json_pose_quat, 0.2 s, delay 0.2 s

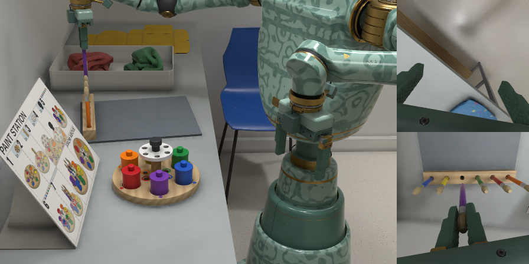R 491 -578 268, 2 0 -100, 17 99 1, 12. L 410 370 272, 1 0 -100, 0 100 0, 110. Base. Camera 1136 1109 843, -49 -75 -45, -84 54 1
{"right": {"position": [0.491, -0.578, 0.268], "rotation": [0.009, 0.085, 0.996, 0.002], "gripper": 0.012}, "left": {"position": [0.410, 0.370, 0.272], "rotation": [0.004, 0.000, 1.000, -0.001], "gripper": 0.110}, "base": [0.000, 0.000, 0.000]}

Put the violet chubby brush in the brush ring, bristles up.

{"right": {"position": [0.492, -0.538, 0.350], "gripper": 0.000}}
